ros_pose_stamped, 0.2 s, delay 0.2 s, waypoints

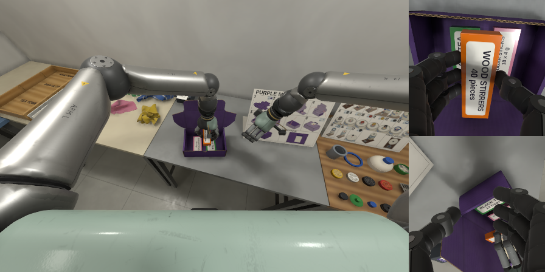R 512 -223 1010, 10 34 -94, -86 50 9, 39, tips 0 -29 145, 23 28 146, 0 28 146, -23 28 146. L 531 -16 955, 0 -1 -100, -1 100 -1, 36, tips 0 28 145, 23 -25 146, 0 -25 147, -23 -24 147. Base. Head 0 56. Camera 127 -4 1551, 56 0 -83, 0 -100 0
right_pose: {position: {x: 0.5123, y: -0.2229, z: 1.0098}, orientation: {x: -0.483, y: 0.857, z: 0.125, w: 0.127}}
right_gripper: {position: 0.0395}
right_thumb: {thumb_x: 0.0000, thumb_y: -0.0292, thumb_z: 0.1447}
right_index: {index_x: 0.0230, index_y: 0.0278, index_z: 0.1465}
right_middle: {middle_x: 0.0000, middle_y: 0.0280, middle_z: 0.1464}
right_ring: {ring_x: -0.0230, ring_y: 0.0278, ring_z: 0.1464}
left_pose: {position: {x: 0.5314, y: -0.0156, z: 0.9550}, orientation: {x: 0.007, y: -1.000, z: 0.004, w: 0.001}}
left_gripper: {position: 0.0355}
left_thumb: {thumb_x: 0.0000, thumb_y: 0.0285, thumb_z: 0.1449}
left_index: {index_x: 0.0230, index_y: -0.0251, index_z: 0.1464}
left_middle: {middle_x: 0.0000, middle_y: -0.0248, middle_z: 0.1465}
left_ring: {ring_x: -0.0230, ring_y: -0.0241, ring_z: 0.1467}
base: {forward: 0.0000, left: 0.0000, turn_left: 0.000}
head: {pan: 0.003, tilt: 0.975}

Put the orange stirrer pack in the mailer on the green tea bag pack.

right_pose: {position: {x: 0.5120, y: -0.2394, z: 1.0126}, orientation: {x: -0.512, y: 0.838, z: 0.136, w: 0.130}}
right_gripper: {position: 0.0394}
right_thumb: {thumb_x: 0.0000, thumb_y: -0.0296, thumb_z: 0.1449}
right_index: {index_x: 0.0230, index_y: 0.0269, index_z: 0.1461}
right_middle: {middle_x: 0.0000, middle_y: 0.0271, middle_z: 0.1461}
right_ring: {ring_x: -0.0230, ring_y: 0.0272, ring_z: 0.1460}
left_pose: {position: {x: 0.5359, y: -0.0389, z: 0.9501}, orientation: {x: 0.007, y: -1.000, z: 0.007, w: 0.000}}
left_gripper: {position: 0.0210}
left_thumb: {thumb_x: 0.0000, thumb_y: 0.0186, thumb_z: 0.1422}
left_index: {index_x: 0.0230, index_y: -0.0212, index_z: 0.1448}
left_middle: {middle_x: 0.0000, middle_y: -0.0210, middle_z: 0.1452}
left_ring: {ring_x: -0.0230, ring_y: -0.0191, ring_z: 0.1453}
base: {forward: 0.0000, left: -0.0003, turn_left: 0.001}
